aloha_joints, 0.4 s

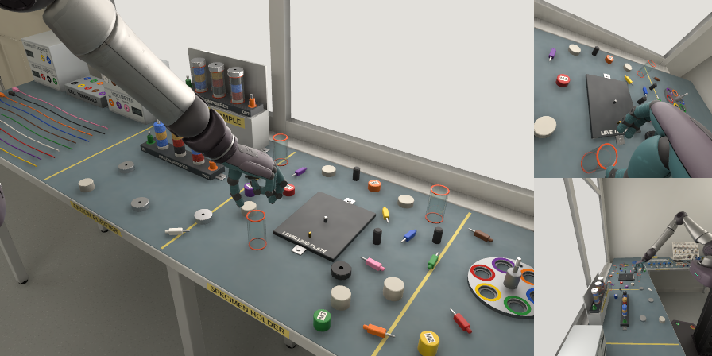R joints 54 56 40 107 57 -27 -78, 551 -187 119, 0 1 -100, 92 -40 0, 47, tips 15 16 124, 23 78 125, 6 78 125, -10 40 66, -22 39 60. Torso joints 784. Base. Camera 103 -806 665, 51 66 -55, 78 -63 -4
[0.944, 0.975, 0.702, 1.868, 0.988, -0.470, -1.354, 0.49, 0.015, 0.016, 0.124, 0.023, 0.078, 0.125, 0.006, 0.078, 0.125, -0.010, 0.040, 0.066, -0.022, 0.039, 0.060, 0.784, 0.000, 0.000, 0.000]

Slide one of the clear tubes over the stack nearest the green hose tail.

[0.950, 1.016, 0.702, 1.858, 0.933, -0.491, -1.323, 0.49, 0.015, 0.016, 0.124, 0.023, 0.078, 0.125, 0.006, 0.078, 0.125, -0.010, 0.040, 0.065, -0.021, 0.039, 0.060, 0.784, 0.000, 0.000, 0.000]
